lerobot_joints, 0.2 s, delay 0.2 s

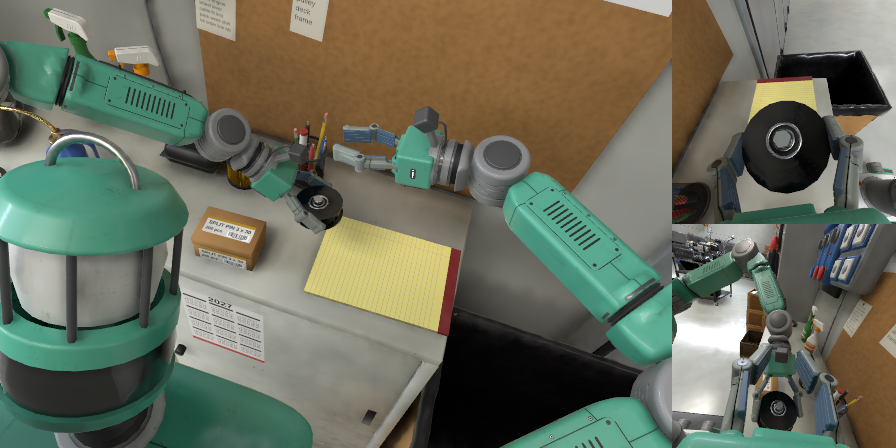R joints 131 52 63 106 9 -40 102, 476 -117 1374, 5 98 -17, 100 -5 -1, 31. L joints 128 13 51 99 8 -18 114, 501 -89 1184, 10 -80 -59, -98 -17 7, 86. Torso joints 402. Base. Camera -45 -203 1863, 60 9 -79, 29 -95 11
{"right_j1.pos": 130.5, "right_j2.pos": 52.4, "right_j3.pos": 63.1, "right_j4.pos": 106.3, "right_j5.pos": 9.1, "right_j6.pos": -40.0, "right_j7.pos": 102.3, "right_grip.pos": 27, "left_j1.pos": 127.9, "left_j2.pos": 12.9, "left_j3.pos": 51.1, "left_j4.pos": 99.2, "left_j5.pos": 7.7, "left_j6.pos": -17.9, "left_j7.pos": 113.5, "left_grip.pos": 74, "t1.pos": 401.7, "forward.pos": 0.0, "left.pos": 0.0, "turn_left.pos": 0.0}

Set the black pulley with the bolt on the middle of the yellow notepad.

{"right_j1.pos": 131.0, "right_j2.pos": 52.3, "right_j3.pos": 63.0, "right_j4.pos": 106.1, "right_j5.pos": 9.2, "right_j6.pos": -40.2, "right_j7.pos": 102.7, "right_grip.pos": 27, "left_j1.pos": 120.4, "left_j2.pos": -3.3, "left_j3.pos": 50.2, "left_j4.pos": 77.7, "left_j5.pos": 5.5, "left_j6.pos": -29.6, "left_j7.pos": 110.4, "left_grip.pos": 62, "t1.pos": 401.7, "forward.pos": 0.1, "left.pos": 0.2, "turn_left.pos": 0.0}
